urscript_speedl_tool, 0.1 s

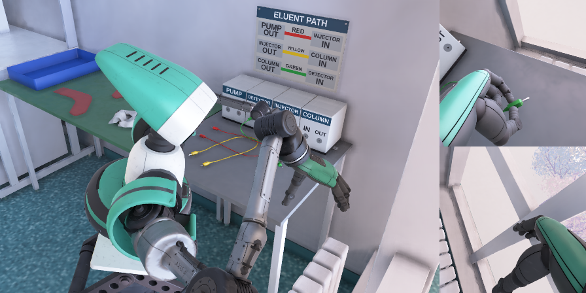R 213 546 669, 0 100 0, 100 0 6, 96, tips 15 -12 123, 21 106 124, 4 106 125, -13 107 122, -28 104 102. L 232 820 1208, -13 94 -32, -94 -21 -26, 0, tips 18 -35 106, 19 -56 108, 7 -45 62, -10 -43 56, -22 -41 51. Base. Camera 1677, 1 52 85, 100 -2 0

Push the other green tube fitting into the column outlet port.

speedl(in_tool([0.000, 0.000, 0.000, 0.00, 0.00, 0.00]), a=5) # right
rq_move(0) # right
set_thumb([0.000, 0.000, 0.000]) # right
set_index([0.000, 0.000, 0.000]) # right
set_middle([0.000, 0.000, 0.000]) # right
set_ring([0.000, 0.000, 0.000]) # right
set_little([0.000, 0.000, 0.000]) # right
speedl(in_tool([-0.018, -0.104, -0.027, 0.14, 0.35, -1.35]), a=5) # left
rq_move(255) # left
set_thumb([0.000, 0.000, 0.000]) # left
set_index([0.000, 0.000, 0.000]) # left
set_middle([0.000, 0.000, 0.000]) # left
set_ring([0.000, 0.000, 0.000]) # left
set_little([0.000, 0.000, 0.000]) # left
set_base([0.000, 0.000, 0.00])
